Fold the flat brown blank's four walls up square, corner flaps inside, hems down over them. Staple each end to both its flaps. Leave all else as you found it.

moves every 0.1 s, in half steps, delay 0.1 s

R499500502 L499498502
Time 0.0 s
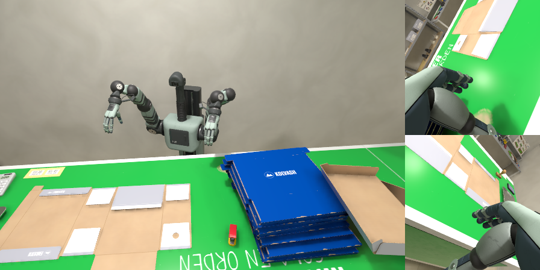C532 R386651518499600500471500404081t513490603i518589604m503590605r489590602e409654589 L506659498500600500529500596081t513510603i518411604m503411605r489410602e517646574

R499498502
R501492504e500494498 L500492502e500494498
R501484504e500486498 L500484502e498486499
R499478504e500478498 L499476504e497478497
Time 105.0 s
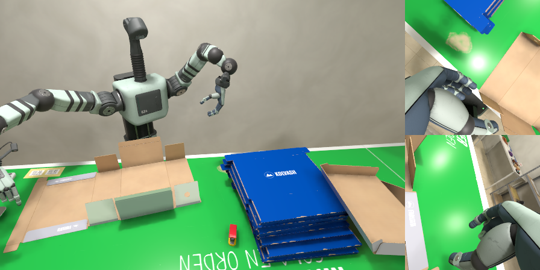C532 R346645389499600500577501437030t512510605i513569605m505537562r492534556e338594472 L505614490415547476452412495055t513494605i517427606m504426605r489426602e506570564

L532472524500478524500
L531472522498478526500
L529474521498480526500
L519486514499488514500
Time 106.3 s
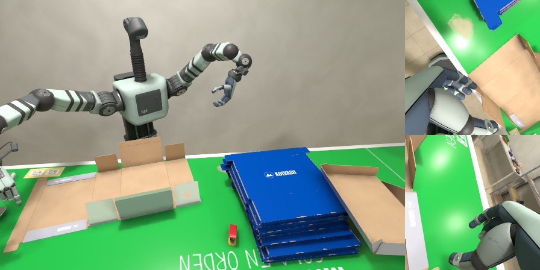C532 R346645389499600500577501437030t512510605i513569605m505537562r492534556e337594472 L513606494413526458476404488055t513494605i517427606m504426605r489426602e510572569

R500498503
hold
B502503503
B508512513
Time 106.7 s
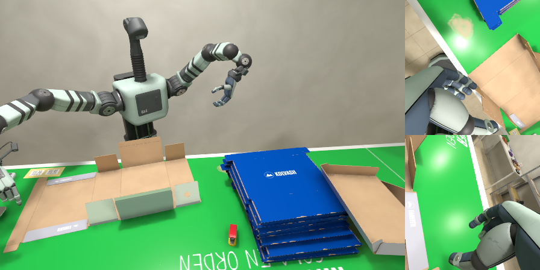C532 R347645388500600500577500437030t512510605i513569605m505537562r492534556e338594472 L513606495413527458476404488055t513494605i517427606m504426605r489426602e511572569

B516525526
B522536537
B527544544
L513502506 B529548548
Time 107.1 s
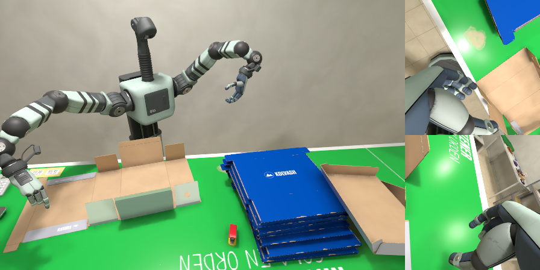C532 R377645385500600500583500444030t512510605i513569605m505537562r492534556e357594468 L533606505417527451477404486055t513494605i517427606m504426605r489426602e522573577

B528547547
B524541542
B519532533
B512520521
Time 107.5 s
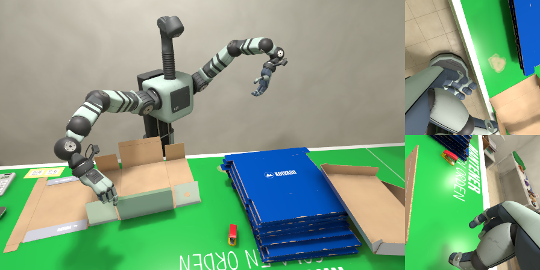C532 R427644386499600500590501455030t512510605i513569605m505537562r492534556e395594465 L566606526425526440480403484055t513494605i517427606m504426605r489426602e544572596

B506508510
B508505509
B517511518
B528519529
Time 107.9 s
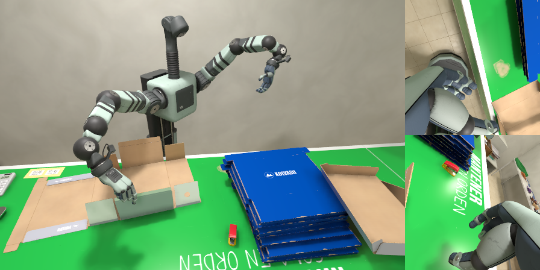C532 R438645386500600500591500459030t512510605i513569605m505537562r492534556e408594464 L571605532427527437480404483055t513494605i517427606m504426605r489426602e550572602

B537525538
B543530544
B544531546
B541530544
